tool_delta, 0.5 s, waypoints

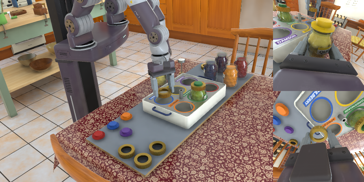R 58 519 926, 3 99 -10, 93 1 36, 58. L 59 584 1195, -21 17 -96, -98 0 22, 70. Base. Camera 660, -5 48 88, 100 10 0

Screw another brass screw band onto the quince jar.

R671568439493501432489 L501500499500500500488 B500500500
